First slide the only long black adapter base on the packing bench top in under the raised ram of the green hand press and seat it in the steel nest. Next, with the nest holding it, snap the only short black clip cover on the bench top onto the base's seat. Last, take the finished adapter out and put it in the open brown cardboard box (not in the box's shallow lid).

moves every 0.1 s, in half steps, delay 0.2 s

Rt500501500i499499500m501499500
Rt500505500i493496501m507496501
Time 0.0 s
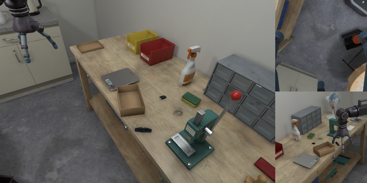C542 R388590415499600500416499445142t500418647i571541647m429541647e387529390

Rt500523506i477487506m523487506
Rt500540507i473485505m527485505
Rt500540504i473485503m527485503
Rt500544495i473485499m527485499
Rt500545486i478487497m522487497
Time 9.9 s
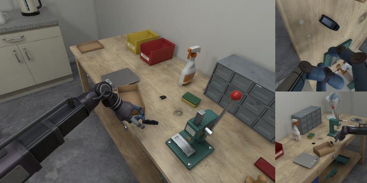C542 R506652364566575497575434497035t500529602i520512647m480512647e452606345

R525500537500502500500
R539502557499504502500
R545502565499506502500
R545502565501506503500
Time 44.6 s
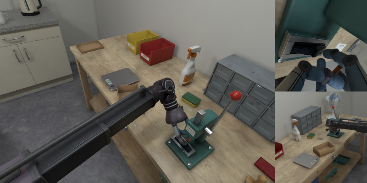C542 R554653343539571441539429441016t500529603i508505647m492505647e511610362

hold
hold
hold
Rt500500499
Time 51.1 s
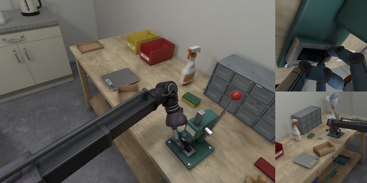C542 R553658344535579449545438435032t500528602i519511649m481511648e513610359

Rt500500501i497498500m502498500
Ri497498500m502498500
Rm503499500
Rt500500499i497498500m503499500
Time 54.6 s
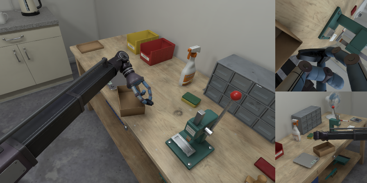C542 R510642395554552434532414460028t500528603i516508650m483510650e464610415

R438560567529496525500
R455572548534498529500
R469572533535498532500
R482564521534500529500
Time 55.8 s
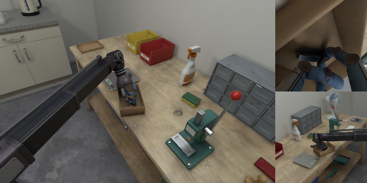C542 R494662413534586461556449435028t500528603i516508650m483510650e462610414

hold
hold
Ri503501500m497501500
hold
hold
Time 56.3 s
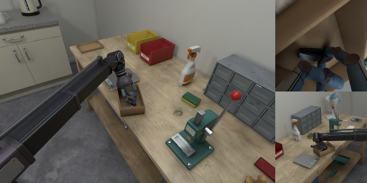C542 R494663413533587462556450434029t500528603i517508650m483510650e463610414

Rt500500499i502502500m498502500
Ri502502500m497501500
Ri502502500m497501500
Ri502502499
Ri502502500m497501500
Rt500500501i502502500m498502500
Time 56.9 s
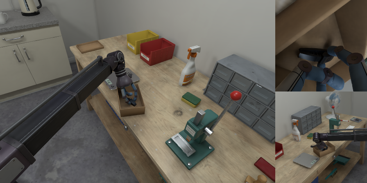C542 R494663413533587462557450434035t500528602i521511650m478512650e463610414

Ri502502499m498502499
Rt500500499i502502499m498502499
Rt500500499i502502499m497501499
Ri502501499
Rt500500501i501500499
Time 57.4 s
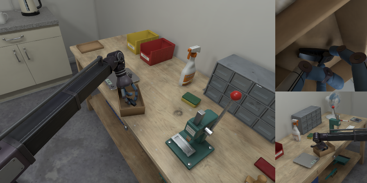C542 R494663413533587462557450434040t500528602i523514648m476514650e463610414

R500496500i500499499m500500499
R500486500i499499499e500488500
R500472500e500472500
R500454500t500500499m501500499e499458502
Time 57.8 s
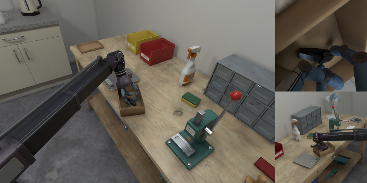C542 R494663413533587462557450434041t500528603i524513647m475514649e463609414

R500436500m501499499e496446505
R500424500m501499499e494440506
R500424500t500500501m502499499e494438506
R500428500t500500501e497438503
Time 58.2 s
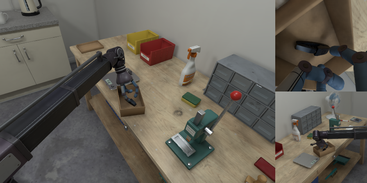C542 R494655413533586462556449435040t500529602i523513647m476514648e462602414

R500428500e499438502
R500430500e499438502
R500428500e499438502
R500428500t500500499e497438501
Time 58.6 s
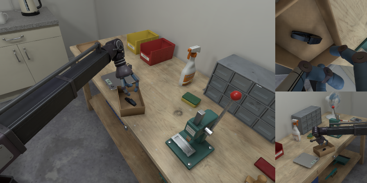C542 R494644413534586461556449435039t500528603i523513647m477513647e462592414

R500428500e499438502
R498436499t500499500e501438498
R498450499t500500501e504446495
R500468500
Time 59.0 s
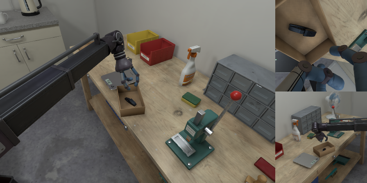C542 R494634413534586461556449435039t500528602i523513647m477513647e462582414

hold
Rt500500499
hold
hold
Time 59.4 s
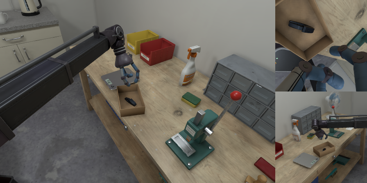C542 R494630413533587463557450434039t500528602i523513647m477513647e463577414

Rt500500501
Rt500500501
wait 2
Rt500500499
hold
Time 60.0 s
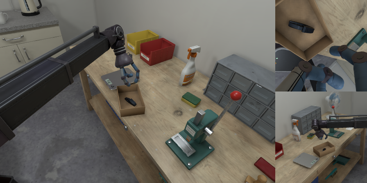C542 R494630413533587463557450434039t500528602i523513647m477513647e463577414

hold
hold
Rt500500501
hold
hold
Rt500500499
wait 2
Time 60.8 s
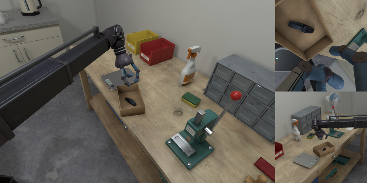C542 R494630413533587463557450434039t500528603i523513647m477513647e463577414

Rt500500501
Rt500500501
hold
hold
hold
Rt500500499
hold
Rt500499500
Rt500500501
hold
hold
Rt500500499
hold
hold
hold
Rt500500501
hold
hold
Rt500500499
hold
hold
Rt500500501
Rt500500501
hold
hold
hold
Rt500500499
hold
Rt500499500
Rt500500501
hold
hold
Rt500500499
hold
hold
Rt500500501
Rt500500501
hold
hold
Rt500500499
hold
hold
hold
Rt500500501
hold
hold
Rt500500499
hold
hold
Rt500500501
Rt500500501
hold
hold
hold
Rt500500499
hold
Rt500499500
Rt500500501
hold
hold
Rt500500499
hold
hold
hold
Rt500500501
hold
hold
Rt500500499
hold
hold
Rt500500501
Rt500500501
hold
hold
Rt500500499
hold
hold
Rt500500501
Rt500500501
hold
hold
Rt500500499
hold
hold
Rt500500501
Rt500500501
hold
hold
Rt500500499
hold
hold
Rt500500501
Rt500500501
hold
hold
Rt500500499
hold
hold
Rt500500501
Rt500500501
hold
hold
Rt500500499
hold
hold
hold
Rt500500501
hold
hold
Rt500500499
hold
hold
Rt500500501
hold
hold
hold
Rt500500499
hold
hold
hold
Rt500500501
hold
hold
Rt500500499
hold
hold
Rt500500501
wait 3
Rt500500499
Rt500499499
hold
hold
Rt500500501
done
